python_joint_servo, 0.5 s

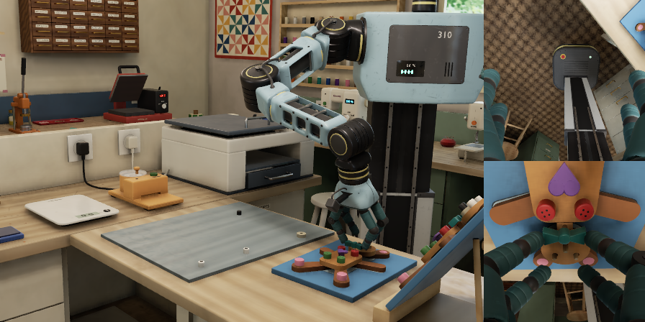R joints 56 46 -76 87 -98 80 -11, 449 -202 61, -20 17 -97, -66 -75 0, 35, tips 18 -25 131, 19 26 131, -19 21 130, -19 -21 130. L joints 110 39 -83 110 -69 103 -16, 396 112 400, 0 0 -100, 0 -100 0, 112, tips 19 66 131, 19 -66 131, -19 -66 131, -19 66 131. Torso joints 853. Base. Camera 1587 -415 455, -98 -3 -21, -3 100 2
right.servo_j([0.984, 0.795, -1.334, 1.518, -1.706, 1.404, -0.184])
right.gripper.move(0.035)
right.move_thumb(0.018, -0.025, 0.131)
right.move_index(0.019, 0.026, 0.131)
right.move_middle(-0.019, 0.021, 0.130)
right.move_ring(-0.019, -0.021, 0.130)
left.servo_j([1.915, 0.686, -1.443, 1.913, -1.196, 1.797, -0.281])
left.gripper.move(0.112)
left.move_thumb(0.019, 0.066, 0.131)
left.move_index(0.019, -0.066, 0.131)
left.move_middle(-0.019, -0.066, 0.131)
left.move_ring(-0.019, 0.066, 0.131)
torso.move(0.853)
base.move(0.000, 0.000, 0.000)

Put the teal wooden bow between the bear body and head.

right.servo_j([0.973, 0.785, -1.339, 1.498, -1.714, 1.388, -0.194])
right.gripper.move(0.020)
right.move_thumb(0.018, -0.022, 0.130)
right.move_index(0.019, 0.021, 0.130)
